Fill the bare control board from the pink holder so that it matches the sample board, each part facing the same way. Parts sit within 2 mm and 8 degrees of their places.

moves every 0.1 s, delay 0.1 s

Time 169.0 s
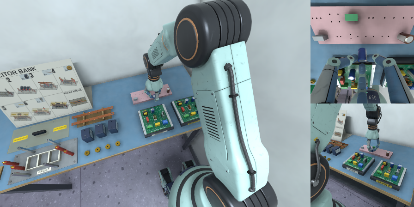C558 R501655362503600491598496478020t500480646i516510646m487508645e525533309

R509488481486503498500
R510493478483504498500
R510498477481504497500
R510501477482504496500
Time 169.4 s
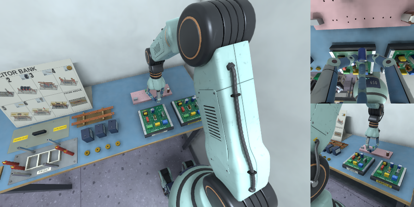C558 R504651353504596472596488475020t500480646i517510646m487508645e526534310

R509505480484504497500
R506509485488503498500
R504509491493501498500
R502507496497500499500
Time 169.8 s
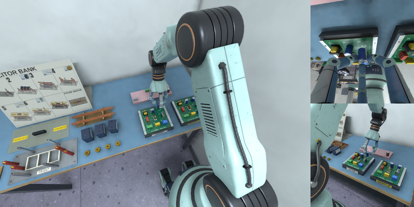C558 R508652344506587451594479474020t500480646i517510646m487508645e526539315

R500504499499500500500
hold
hold
R500500500
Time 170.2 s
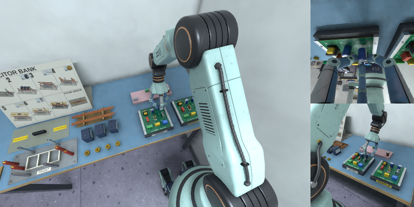C558 R508654343507585448594477475020t500480646i517510646m487508645e526541316

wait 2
R501501501499500498500
R501501502499500496500
R500502502499500497500
hold
R500503500
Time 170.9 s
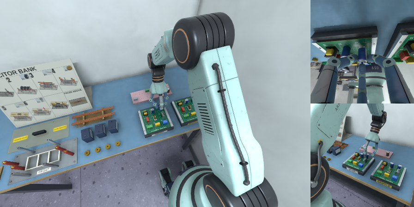C558 R508654344510585447593474475020t500480646i517510646m487508645e525542317

hold
R500502500
R500502500
R500502499
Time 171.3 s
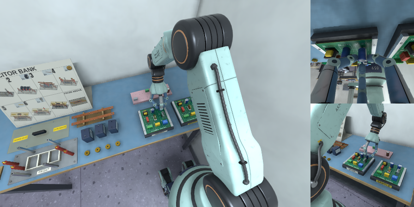C558 R508655344510584447593474475020t500480646i517510646m487508645e525543318

R500502500
hold
hold
hold
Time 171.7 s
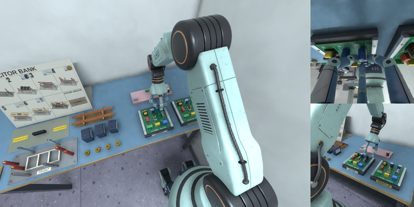C558 R508656344510584447593474475020t500480646i517510646m487508645e524543318

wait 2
R500501500
R500502500i498497499
Rt500501500i499499500
Rt500499500i501501500m499501500
Rt500496500i503502500m497502500
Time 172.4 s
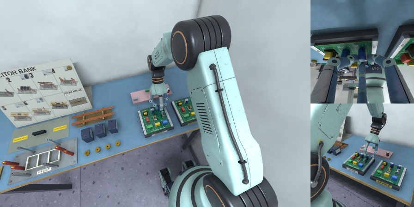C558 R508657344510584447593474475021t500480646i517511647m487508645e524544318

Rt500495500i505502500m495503500
hold
Rm495503501
Rt500499500m496502501
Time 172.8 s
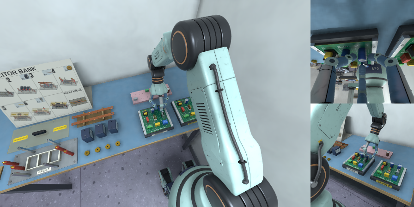C558 R508657344510584447593474475031t500475647i521513647m482510645e524544318

Rt500499500m496502501
R500497500
R500492500m498501501
R500488499
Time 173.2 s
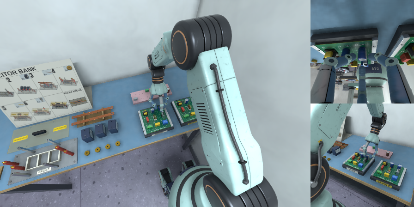C558 R508656344510584447593474475035t500474647i522513647m478512646e524543318

R500486499
R500487500
R500490500
R500494500
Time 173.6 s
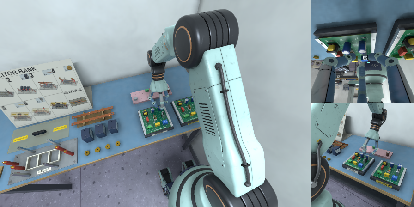C558 R508650344510585447593474475035t500474647i522513647m478513647e525540316

hold
hold
hold
R500492500
R500483500
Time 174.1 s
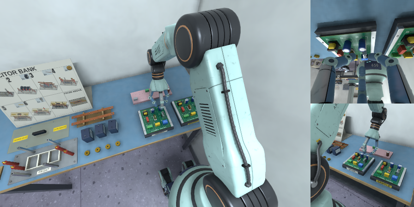C558 R508649344510584447593474475035t500474647i522513647m478513647e525539315

R500471500
R500463500
R500468500
R500478500
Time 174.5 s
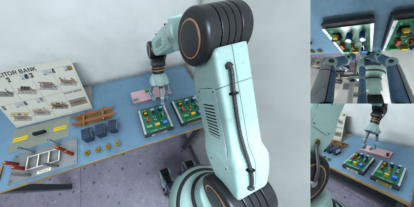C558 R508638344510585448593474475035t500474647i522513647m478513647e527534311

R500489500
R500496500
hold
hold
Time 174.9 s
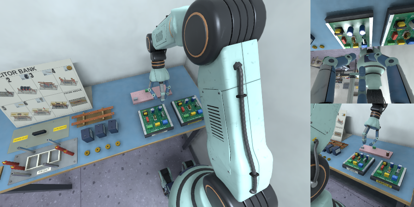C558 R508632344510585447593474475035t500474647i522513647m478513647e528531308

hold
hold
hold
hold
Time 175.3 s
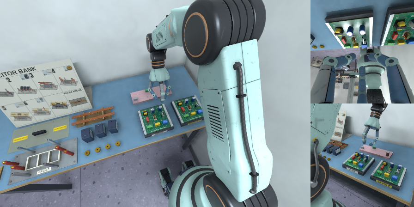C558 R508632344510584447593474475035t500474647i522513647m478513647e528531308

hold
hold
hold
hold
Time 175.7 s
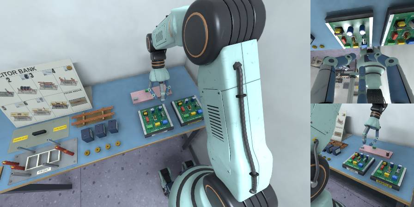C558 R508632344510584447593474475035t500474647i522513647m478513647e528531308

done
